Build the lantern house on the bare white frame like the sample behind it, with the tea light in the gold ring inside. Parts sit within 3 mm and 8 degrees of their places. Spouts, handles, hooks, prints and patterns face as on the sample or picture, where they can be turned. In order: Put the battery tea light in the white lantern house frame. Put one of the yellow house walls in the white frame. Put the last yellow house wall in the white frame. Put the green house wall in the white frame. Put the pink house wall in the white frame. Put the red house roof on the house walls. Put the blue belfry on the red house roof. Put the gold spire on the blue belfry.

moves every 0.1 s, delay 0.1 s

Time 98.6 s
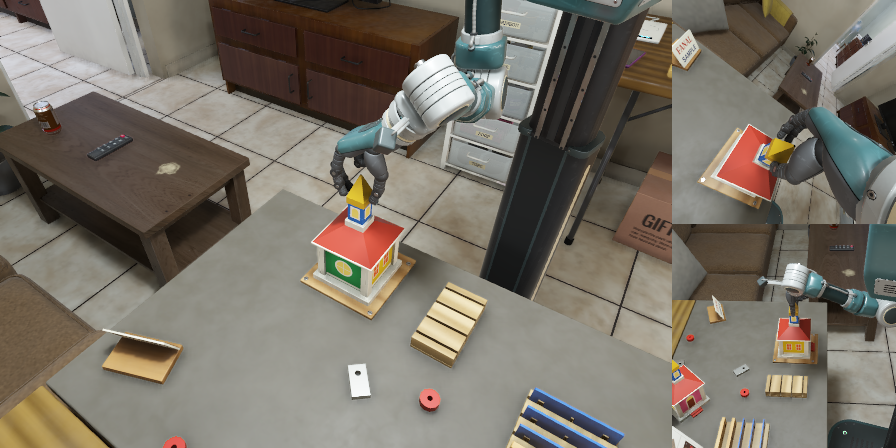C543 R510620400500600499417500555044t515517625i524576626m506575625r490541558l478541553e569606453

R501475500t500497500i500504499m500505500l500499503e515495479
R501487500i500501500r500500504
Rl500500502
Rr500500502
Rr500500502
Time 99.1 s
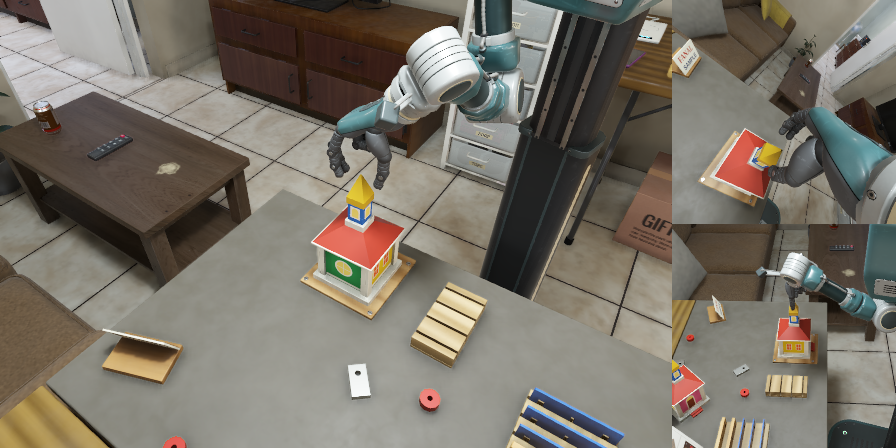C543 R510613400500600500417500555051t515514625i524580625m506580625r490540564l478540557e572605447

Rr500500502l500500502
Rr500500502
R502497500500499500500
R502492500500496500500l501500501
R501486500500491501500
R501483500500486501500
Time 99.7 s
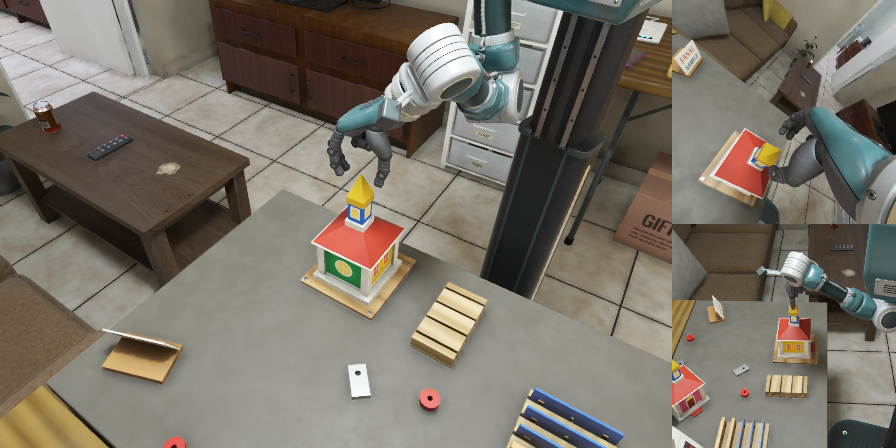C543 R510611400500600500414500552051t515514625i524580625m506580625r490540566l479539559e571605448

R501481500500483500500
R501481500500482500500
R501481500500482500500e493501503
R502481500500482500500e494501501
R502480500500482500500e493501499
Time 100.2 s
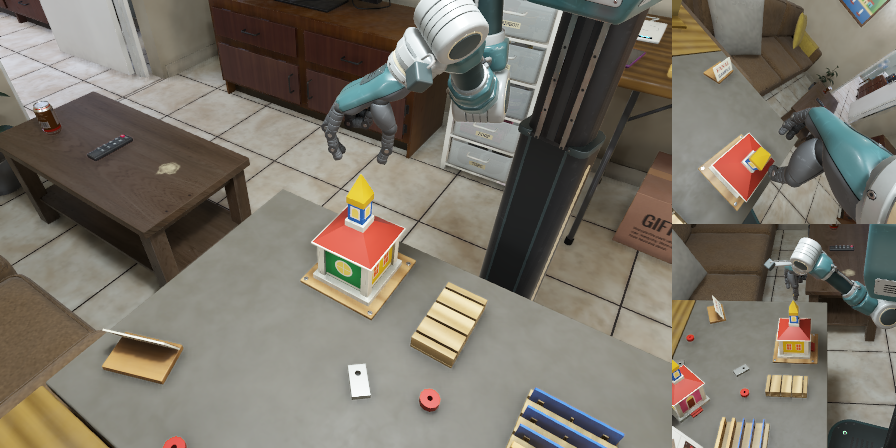C543 R510601400500600500402500522051t515514625i524580625m506580625r490540566l479539559e567606450

R501481500500482500500e493501497
R501482500500485500500e497500493
R501485499500490500500e502498488
R501489499500494500500e504498489
Re502499495
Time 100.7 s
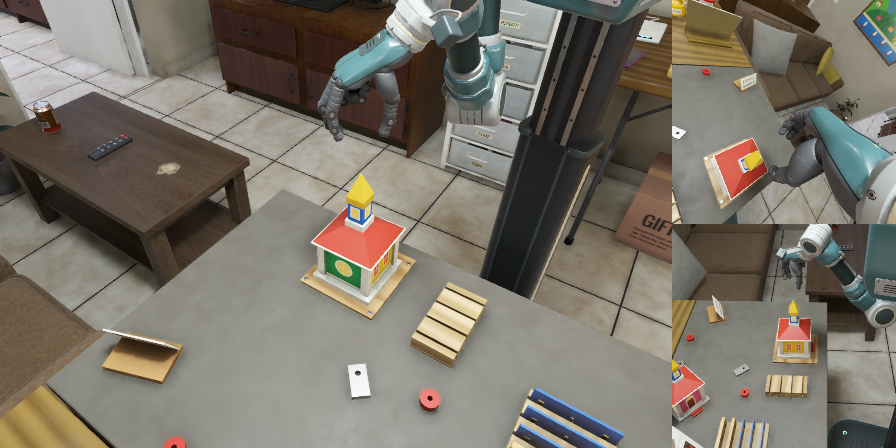C543 R510592400500600500400500495051t515514625i524580625m506580625r490540566l479539559e566605445

hold
hold
hold
hold
hold
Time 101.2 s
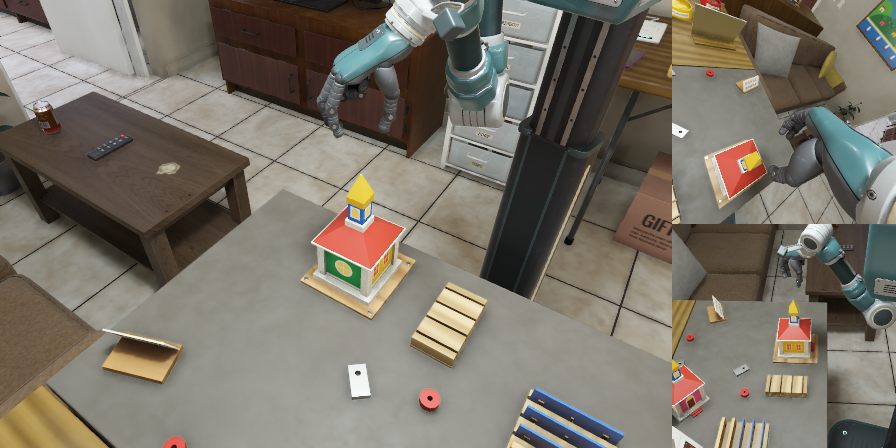C543 R509591400500600500400500494051t515514625i524580625m506580625r490540566l479539559e566605445

hold
hold
hold
hold
hold
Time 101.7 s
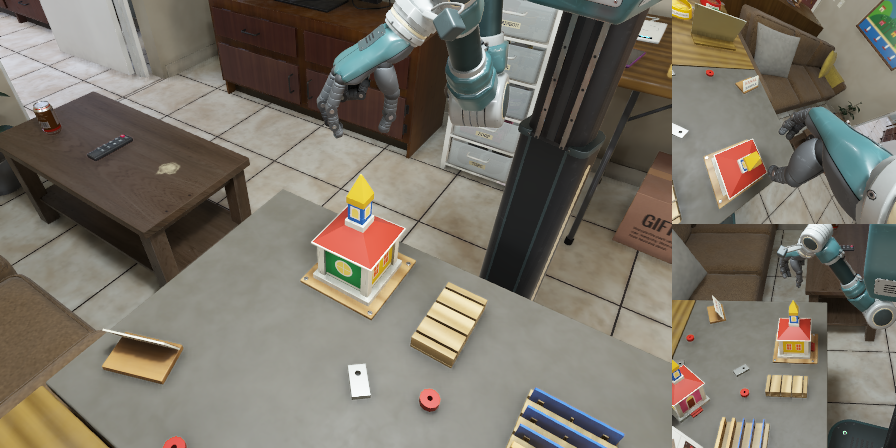C543 R509591400500600500400500494051t515514625i524580625m506580625r490540566l479539559e566605445

done
